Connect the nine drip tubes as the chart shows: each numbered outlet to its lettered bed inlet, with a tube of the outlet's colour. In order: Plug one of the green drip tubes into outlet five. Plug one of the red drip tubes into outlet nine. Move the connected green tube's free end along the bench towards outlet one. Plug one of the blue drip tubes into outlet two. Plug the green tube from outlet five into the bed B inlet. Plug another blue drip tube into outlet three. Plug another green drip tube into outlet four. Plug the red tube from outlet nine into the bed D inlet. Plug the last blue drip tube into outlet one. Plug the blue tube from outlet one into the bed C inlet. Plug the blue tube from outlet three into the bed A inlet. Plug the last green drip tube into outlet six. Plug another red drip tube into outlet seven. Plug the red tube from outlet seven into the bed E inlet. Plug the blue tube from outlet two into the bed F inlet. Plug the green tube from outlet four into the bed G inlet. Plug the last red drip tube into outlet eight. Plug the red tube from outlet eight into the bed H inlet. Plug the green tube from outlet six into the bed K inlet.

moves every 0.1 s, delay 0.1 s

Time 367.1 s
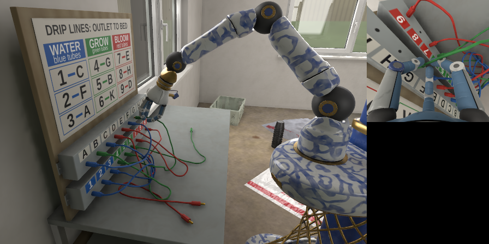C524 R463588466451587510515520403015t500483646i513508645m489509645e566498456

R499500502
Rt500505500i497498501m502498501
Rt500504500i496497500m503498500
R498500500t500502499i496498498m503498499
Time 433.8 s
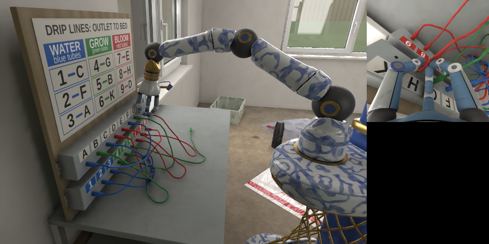C524 R461589480478597505502505400007t500484647i508507645m496507642e553517461

R493497500502500511500t500524486i476483481m518485485
R494498500502500511500
R493498500502500510500
R491498500502500509500
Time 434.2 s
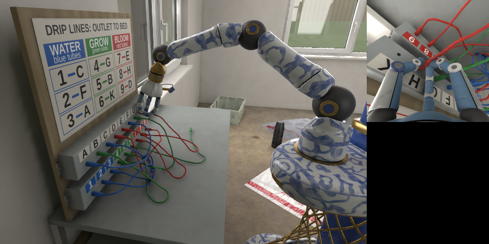C524 R460589480466594508500508400007t500484647i509507645m497507642e559511463

R491498500502499510500
R490498499502499509500
R489498499501500508500
hold
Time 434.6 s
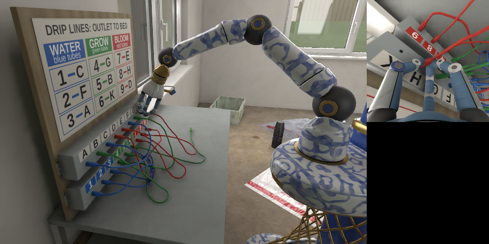C524 R458588480456589510499511401006t500485646i508509645m498507642e562507463

R496501499500499502500
Ri476482480
R496501498500499501500
hold
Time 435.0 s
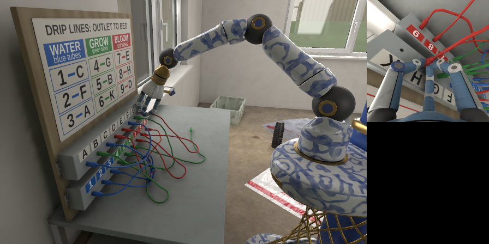C524 R458588480454588510499511401006t500485646i507509645m498507643e562507463

hold
hold
hold
hold
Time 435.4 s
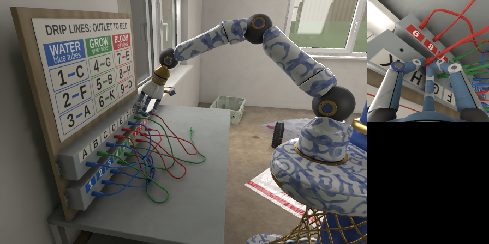C524 R458588480454588510499511401006t500485646i507509645m498507643e562507463

hold
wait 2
R498501498t500519490i481485485m514488488
R499501498t500507497i492494495m505495496
R499501498t500499500i501500500m500501500
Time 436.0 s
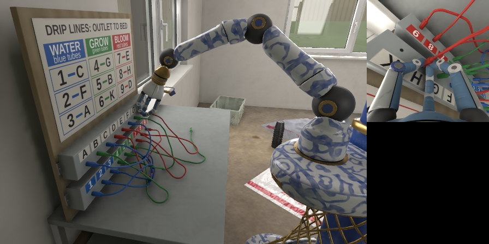C524 R458588480454588510499511401007t500485646i507509645m497507643e563507463

R500501498500499500500t500499500i501500500m499501500
R507501498502495500500t500499500i502500500m499502500
R515501498505491501500t500499500
R519500499506489501500t500500499i501500499
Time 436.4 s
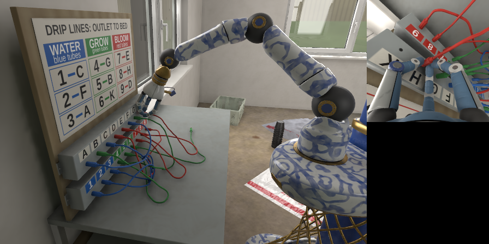C524 R460588480453588510504513401012t500482647i509511646m495508643e565504463

R518499499506489501500
R511500500i503500500m495501501
R504500501501498500500t500501500i505499501m492501502
Rt500500501i507498502m492501503
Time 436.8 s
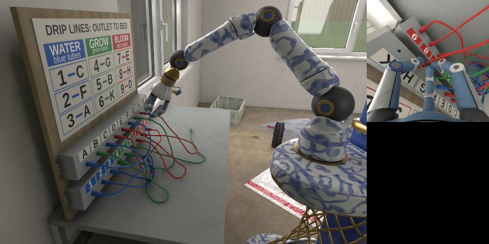C524 R466588479451586511515520403013t500482646i510511645m493509644e570501463

Ri507498502m494500502
Ri507498502m496500502
Ri507498502
hold
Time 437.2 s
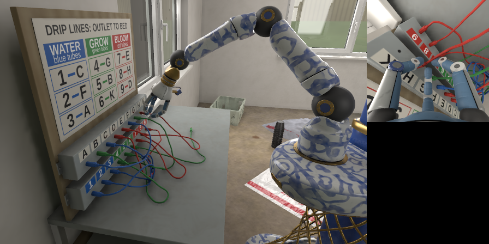C524 R466588479451587510515520403019t500482647i514510646m486509646e570501464

Ri506498501m499500500
hold
hold
hold
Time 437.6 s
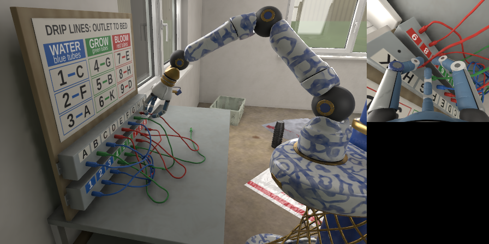C524 R466588479451587510515520403021t500482647i517509647m485509647e570501464

Ri503499500
Ri502499500
hold
Ri501499501
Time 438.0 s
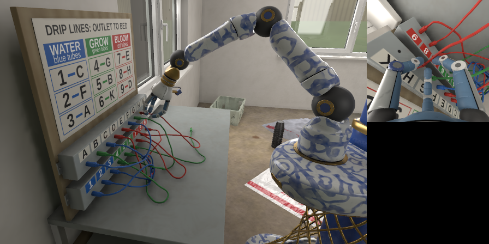C524 R466588480451587510515520403021t500482647i517509647m485509647e570501464

hold
hold
Ri500499500
hold
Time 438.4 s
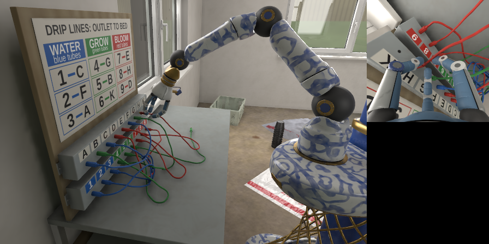C524 R466588480451587510515520403021t500482647i517509647m485509647e570501464

hold
hold
Ri500498499
hold
Rt500505500i495497499m503498500
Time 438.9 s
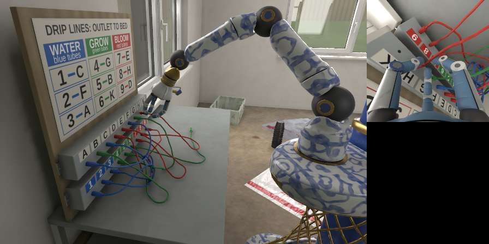C524 R466588480451587510515520403021t500482647i517509647m485509647e570501464

R499501501t500506500m504498500
R499501502t500506500m504498500
Rt500504500i495497500m504498500
R498500501t500502499i498498499m502499499
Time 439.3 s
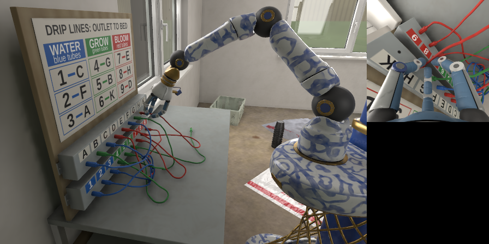C524 R466589480451587510515520403012t500488647i514509647m488507647e570501464

R496500500t500509496i488493494m510494495
R493500499t500511494i485491491m513493492
R491499499t500506498i492494496m505496497
R490499499t500505498i494495497m504496497
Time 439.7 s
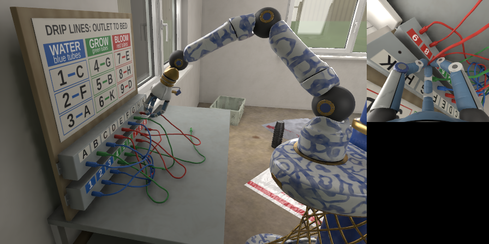C524 R464589480451587510515520403004t500492645i510507645m493506645e568502464

R489499499t500505498i492495496m504494497
R488500499500499501500t500506497i490493495m505493497
R486500498t500506497i489493494m505492496
R485500498t500507496i488492493m506491495
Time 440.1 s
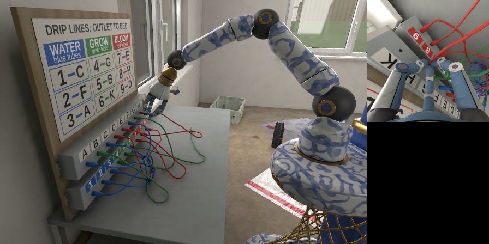C524 R463588480452587510515520403004t500492645i511508646m496508644e567504464

Rt500508496i487491493m506491495
R488502498i486490492m507490494
Rt500510495m508490494
Ri485490491m509489493
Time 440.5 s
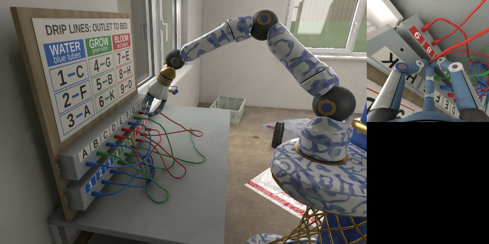C524 R462588480452587511515520403004t500492645i511508646m496508644e566504464

Rt500511494i484489490m510489492
Rt500512493i483489489m511488491
R489501496t500513493i482488488m512488490
Rt500514493i481488488m513487490
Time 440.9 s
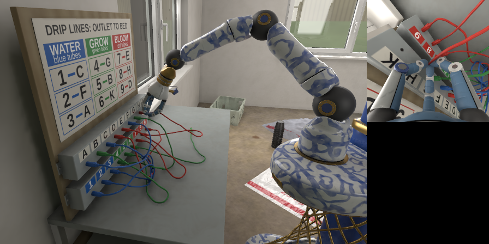C524 R462588480452587511515520403004t500492645i511507645m497508644e566504464

R492501495t500515492i480487487m514486489
R498501494t500515491i479487486m515487488
R500501494t500513492i482489488m512489490
R499501495t500503497i492495495m501496497
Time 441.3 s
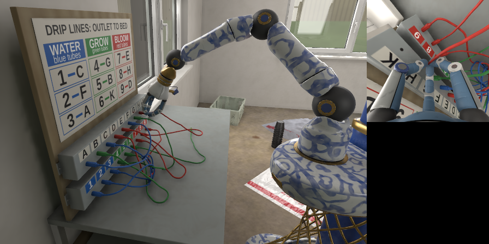C524 R463588480451587511515520403002t500491646i510506646m499507643e567503463

Rt500494500i503502500m488503503
Rt500491501i506504501m485505504
Rt500491501i507504501m485504504
Rt500492501m492502502
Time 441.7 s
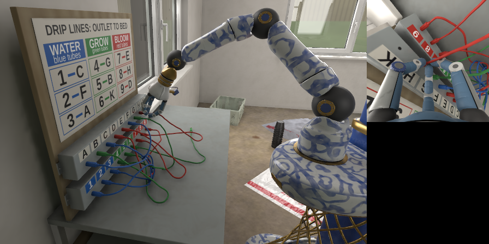C524 R463588479451587510515520403014t500485645i514509646m489509645e567503463

Rt500494502
Rt500497501i501500500
Rt500501500i500499500
Rt500503500i499499500
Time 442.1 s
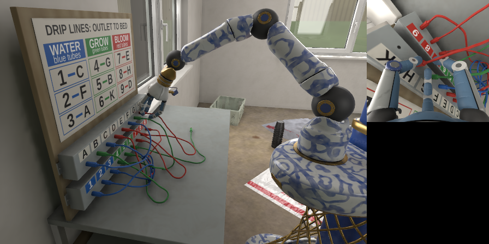C524 R462588479451587510516520403025t500478647i517510647m484510646e567503463

hold
Rt500502500
hold
hold
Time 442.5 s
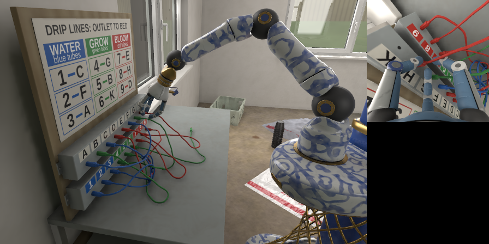C524 R462588479451587510516520403023t500480647i517510647m484510646e567503463

Rt500502499
hold
hold
R502492499
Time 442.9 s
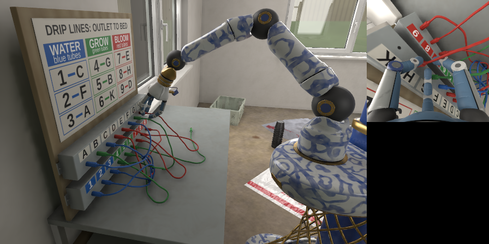C524 R462588479451587510516520403023t500481647i517510647m484510646e567503463

R506484500500501500500
R512481504497505499500
R518483509494510498500t500497500i502501499m497501500
R526487516490517496500t500494500i504502499m495503500
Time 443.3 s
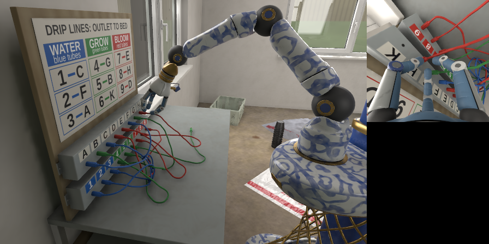C524 R466582480452587510511517402022t500482646i517510647m484510646e572499463

R532491521487524494500i504502500
R534497525485529493500e513496505
R533503526484533492500
R531509527484535491500
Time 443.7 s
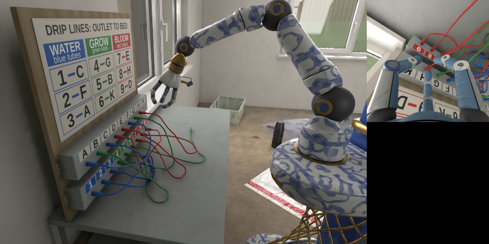C524 R480580489463592508474498403032t500476646i520512646m479512646e578496464

R528513526486536491500
R526517526488537490500
R524520526489537490500
R524522526491537490500
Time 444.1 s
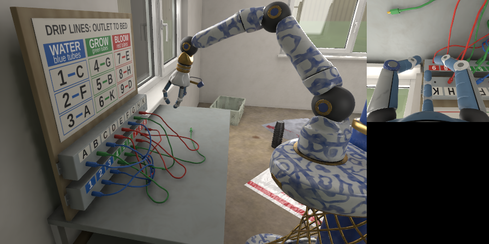C524 R492586500479598504427487433032t500476646i520512647m479512646e575500466

R524524527493536490500
R524526526495534490500
R522527525496530491500
R518526521498522493500
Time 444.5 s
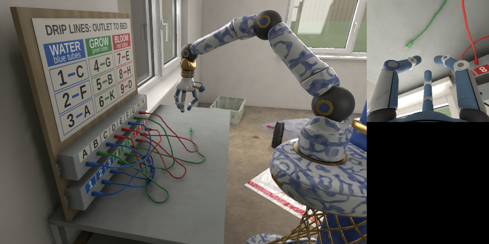C524 R503597511494600501402495480032t500476646i520512647m479512646e570507471

R513525516499515496500
R509528512500508498500
R507530510
R505527507
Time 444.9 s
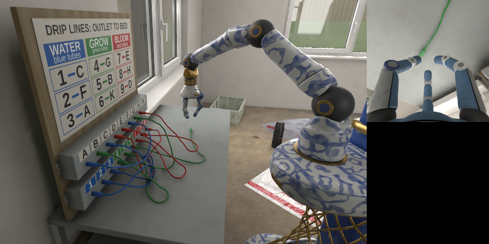C524 R509609518500600500400500499032t500476646i520512647m479512646e568514475

R503520505
R501511503
hold
hold
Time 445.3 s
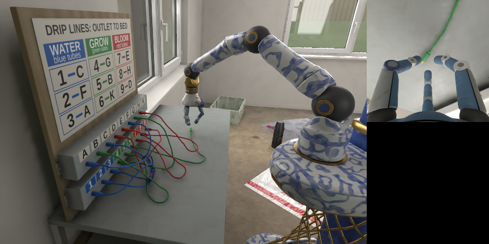C524 R510616520500600500400500499032t500476646i520512647m479512646e567516476

hold
hold
R499507500e500505504
R498516501500499500500
R498522502500498500500
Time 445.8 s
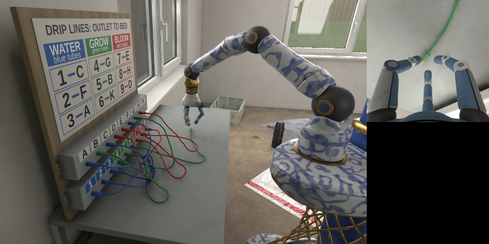C524 R509618520500600500400500499032t500476646i520512647m479512646e567519477

R498522501
R499519500500499500500
R500514500500499500500
R500508500
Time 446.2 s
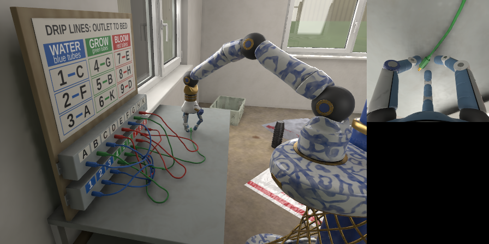C524 R509627520500600500400500497032t500476646i520512647m479512646e565524479

hold
Rt500504500i496498500m503498500
hold
hold
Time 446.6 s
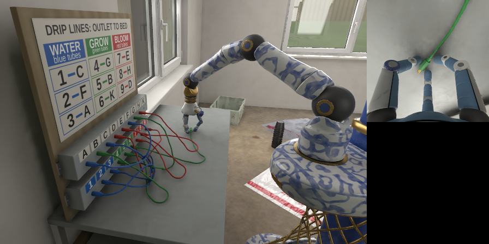C524 R509627521500600500400500496028t500478646i519511646m480511646e565524479

Rt500504500i496498500m503498500
Rt500504500i496498500m503498500
Rt500504500i496498500
Rt500504500i496498500m503498500
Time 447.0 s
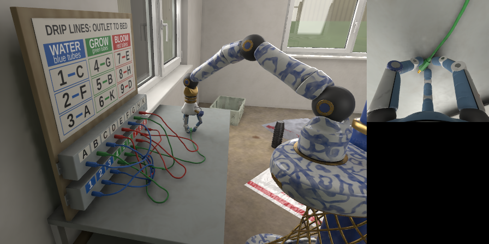C524 R509627521500600500400500496021t500481646i515509646m483509646e565524479

Rt500504500i496498500m503498500
Rt500505500i496498500m503498500
Rt500499500i501500500m504498500
Rt500504498i496497498m504498498
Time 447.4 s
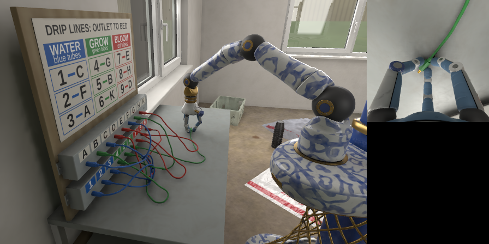C524 R509627521500600500400500496016t500483647i513508647m486508647e565524479

Rt500512494i486491491m513492492
Rt500520490i477487485m520488486
Rt500522488i476485482m521487484
Rt500521489i479485484m517488488
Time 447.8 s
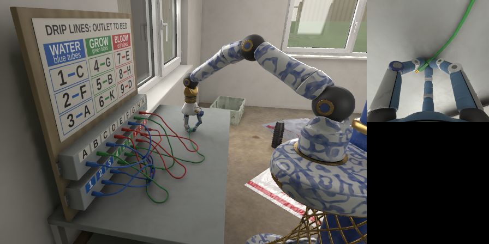C524 R509628521500600500400500496007t500484646i507507644m494506642e565524479

hold
R499501499
R499497499m515488488
R499492500
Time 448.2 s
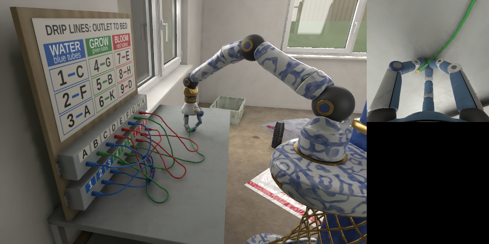C524 R509627520500600500400500496007t500484646i507507644m495506642e565523479

R500487500t500519491i482487487m513490490
R501487500t500515493i487489491m509492494
R500490500
R500494500t500516492i486489490
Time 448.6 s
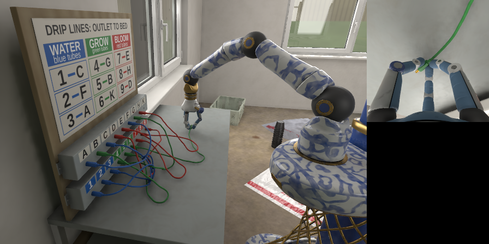C524 R509623520500600500400500496007t500484646i508507645m495506643e566521478

R500497500m509491493
R500499500
hold
hold
R500494499
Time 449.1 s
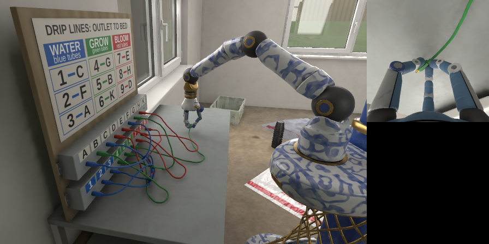C524 R509622520500600500400500496007t500484646i508508645m495506643e566520478

R499488498500499500500
R499484495500497500500
R498484493500494501500
R497482491500490501500
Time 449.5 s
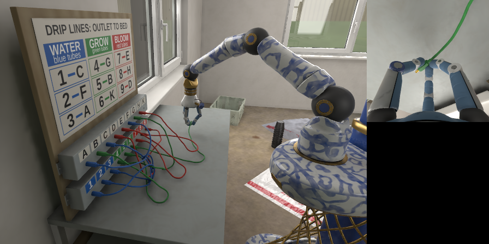C524 R508616519499600500400499492007t500484646i508508645m495506643e567516476

R497480491500487501500
R497479489501485501500
R496478488501482502500
R494477487501479502500
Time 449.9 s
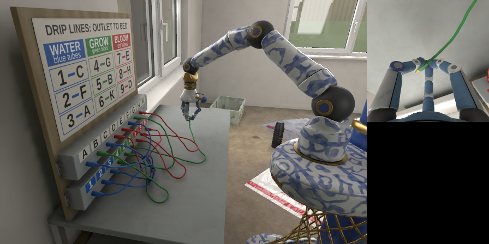C524 R507607514497600501405498469007t500484646i508508645m495506643e570510473

R492477487501476502500
R488477485501473502500
R484478485502471502500t500518491i483487488m512490491
R480478484502468503500t500520490i481486486m514489489
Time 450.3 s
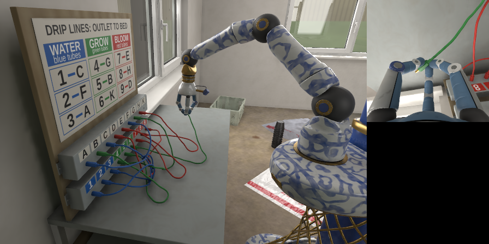C524 R501597508494600502424496435007t500484646i507508645m495506643e572506471

R478479484503467503500t500522488i479484483m516487487
R474479483504465503500e497502500
R470480482504464503500i479484483
R468482482504466503500
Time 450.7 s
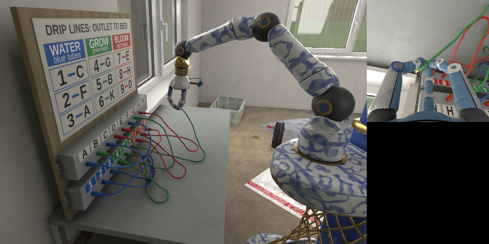C524 R490588501489599502467499406007t500484646i507508645m495506643e571506470

R467484483504470503500
R470490485504478502500
R473496487503485501500
R474504490501492501500t500519490i482486486m514489489
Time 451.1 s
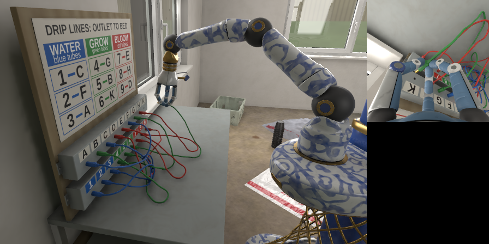C524 R477583494486599503501503400007t500484646i507508645m495506643e563511468

R476510493t500516492i486488490m510491493
R482514497
R489515500
R495509501
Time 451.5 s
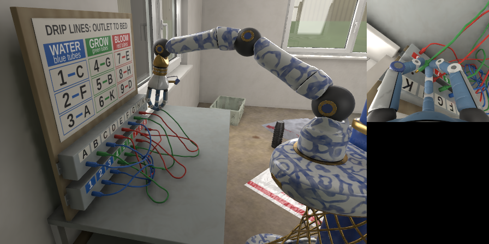C524 R469589492485599503503503400007t500484646i507508645m495506643e556519467

hold
hold
hold
R495498501501498499500i484488489m511490492
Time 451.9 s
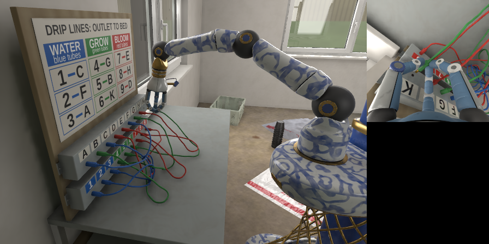C524 R469590492485599503503503400007t500484646i507508645m495506643e555519467

R492497501500497498500t500517491i484487488m511490491
R492498500500498499500
R494499501
R495500501
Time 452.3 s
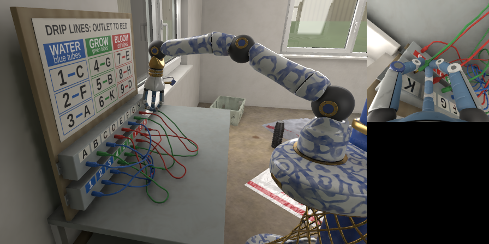C524 R466589493486599503506504400007t500484646i507508645m495506643e551524465

R495501501
R495500501
R495498501501500502500
R494497501501500506500t500519490i482486486m513489490
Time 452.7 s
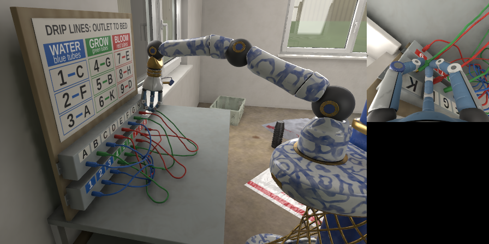C524 R464589493486599503506504400007t500484646i508508645m495507643e549526464

R494496501502500509500t500521489i480485484m515488488
R494497500502500510500t500523487i477483481m517486485
R494497500502500511500t500524486i476482480m518485484
R494499500502500511500
